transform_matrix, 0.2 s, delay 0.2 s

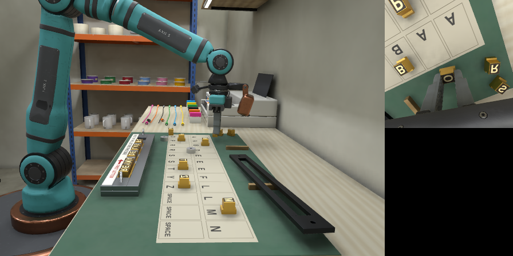R 676 75 48, 0 0 -100, -2 100 0, 19. Camera 777 -855 263, -19 96 -22, 98 20 3
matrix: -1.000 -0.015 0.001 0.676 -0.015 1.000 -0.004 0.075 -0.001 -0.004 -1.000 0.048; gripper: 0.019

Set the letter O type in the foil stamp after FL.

matrix: -0.782 -0.623 0.003 0.598 -0.623 0.782 -0.003 0.015 -0.001 -0.004 -1.000 0.088; gripper: 0.000
